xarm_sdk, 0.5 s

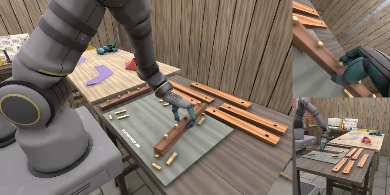R 415 -89 73, 1 -22 -98, 25 -94 21, 26, tips 13 21 104, 18 59 105, 3 59 105. Base. Camera 81 -361 419, 49 72 -50, 80 -59 -6
arm.set_servo_cartesian([415.2, -88.9, 72.8, 167.8, 2.7, 14.4])
arm.set_gripper_position(271)
arm.move_thumb(12.9, 20.8, 104.4)
arm.move_index(18.2, 58.8, 105.4)
arm.move_middle(3.5, 59.4, 104.8)
base.move(0.0, 0.0, 0.0)

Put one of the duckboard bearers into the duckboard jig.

arm.set_servo_cartesian([413.6, -87.5, 56.1, 167.8, 2.7, 14.1])
arm.set_gripper_position(115)
arm.move_thumb(14.9, 30.8, 102.4)
arm.move_index(17.5, 51.3, 103.7)
arm.move_middle(3.5, 55.6, 103.7)
base.move(0.1, 0.0, 0.0)
